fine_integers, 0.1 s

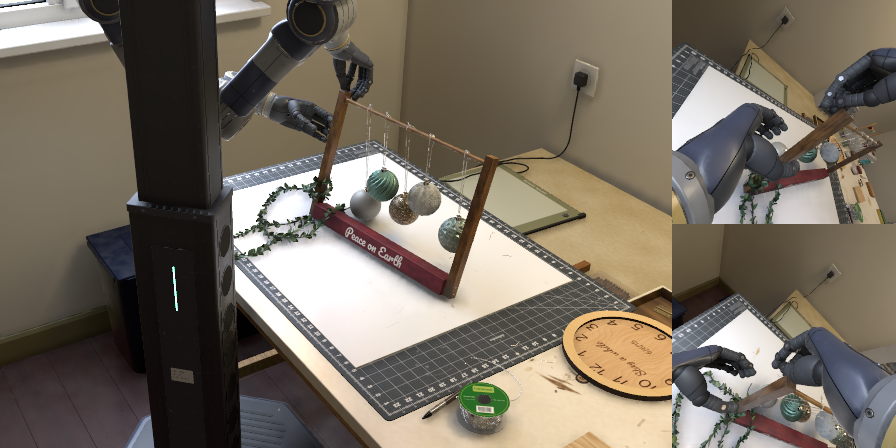R 413 -195 351, -7 5 -100, 80 -59 -9, 0, tips 15 55 121, 27 50 123, 4 45 120, -12 50 121, -28 54 109. L 397 -147 268, -63 -75 -18, -77 58 26, 53, tips 15 -14 125, 21 -82 126, 4 -82 125, -12 -82 122, -27 -83 109. Camera -1387 -538 1088, 84 17 -51, 21 -98 3
41341,-19542,35063,-27380,-13752,559,0,1509,5503,12070,2677,4952,12314,381,4526,12025,-1230,5035,12121,-2771,5365,10882,39650,-14663,26809,9620,-14935,4388,5282,1520,-1409,12474,2070,-8172,12569,427,-8211,12524,-1238,-8163,12184,-2704,-8270,10893

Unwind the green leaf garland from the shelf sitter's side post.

41355,-19571,35038,-27379,-13751,551,0,981,4344,12428,2738,5073,12359,265,5144,12351,-1192,5042,12172,-2763,5373,10882,38039,-16432,26485,9612,-14730,4481,3178,1620,-3609,12075,2070,-6872,12469,427,-7411,12424,-1239,-8120,12184,-2709,-8265,10890
